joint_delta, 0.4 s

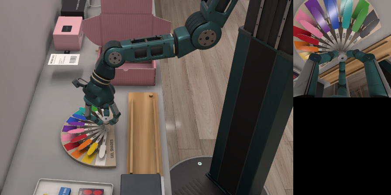R joints 26 13 72 12 -54 157, 448 -164 70, -13 2 -99, -98 12 14, 28, tips 0 -22 153, 20 11 152, -20 11 152. Torso joints 839. Base. Camera 869 624 897, -46 -62 -64, -82 58 3

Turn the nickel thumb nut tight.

R529526467673361074505t500496500i502501500m498501500 B500500500
